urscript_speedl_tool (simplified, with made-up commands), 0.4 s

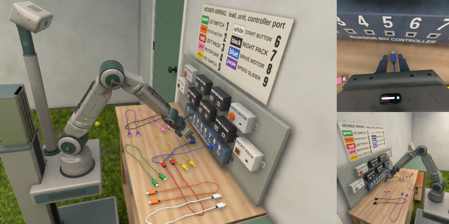R 182 701 999, 60 75 29, 45 -1 -89, 30. Base. Camera 1562, 4 48 88, 100 -7 0

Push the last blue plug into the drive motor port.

speedl(in_tool([-0.027, -0.001, 0.034, 0.00, 0.00, 0.00]), a=5)
rq_move(186)
set_base([0.000, 0.000, 0.000])
